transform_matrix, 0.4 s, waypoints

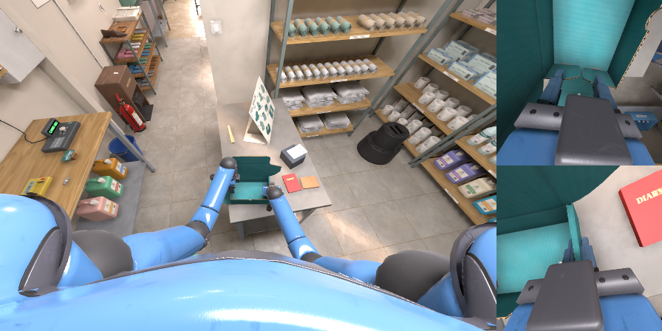R 520 -94 33, 54 3 -84, 6 -100 0, 12. L 499 116 81, 1 0 -100, -100 -3 -1, 59. Base. Camera 96 4 930, 54 3 -84, 6 -100 0
right matrix: 0.840 0.065 0.538 0.520 0.056 -0.998 0.032 -0.094 0.539 0.003 -0.842 0.033; gripper: 0.012
left matrix: 0.030 -0.999 0.012 0.499 -1.000 -0.030 -0.001 0.116 0.001 -0.012 -1.000 0.081; gripper: 0.059
base: 0.000 0.000 0.000

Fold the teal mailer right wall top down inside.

right matrix: 0.845 0.065 0.531 0.520 0.066 -0.998 0.018 -0.096 0.531 0.020 -0.847 0.008
left matrix: 0.035 -0.999 0.001 0.497 -0.999 -0.035 -0.003 0.117 0.003 -0.001 -1.000 0.071
